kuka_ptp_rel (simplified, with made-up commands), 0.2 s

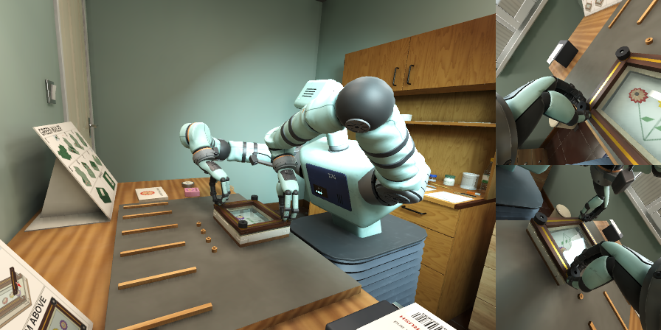R joints 101 51 -56 91 -91 96 103, 530 -42 897, 0 0 -100, -36 93 0, 15, tips 12 25 104, 20 53 105, 5 53 106. L joints 142 49 -94 126 -114 134 -52, 404 114 897, 0 0 -100, -18 -98 0, 15, tips 14 -25 105, 20 -54 105, 5 -53 105. Torso joints 87. Base. Camera 749 594 1131, -43 -88 -19, -90 43 5

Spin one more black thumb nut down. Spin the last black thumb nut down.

R: PTP_REL {A1 -0.05, A2 0.10, A3 -0.02, A4 0.01, A5 0.06, A6 -0.04, A7 -0.11}
R: GRIP(16.9)
R: SET_thumb({thumb_x -0.1, thumb_y -3.0, thumb_z 1.0})
R: SET_index({index_x 0.0, index_y 3.1, index_z 1.0})
R: SET_middle({middle_x -0.2, middle_y 3.1, middle_z 1.1})
L: PTP_REL {A1 0.04, A2 -0.08, A3 0.02, A4 -0.03, A5 0.04, A6 0.02, A7 0.04}
L: GRIP(17.0)
L: SET_thumb({thumb_x 1.0, thumb_y 4.0, thumb_z 0.0})
L: SET_index({index_x 0.0, index_y -2.1, index_z 0.1})
L: SET_middle({middle_x 0.0, middle_y -2.1, middle_z 0.1})
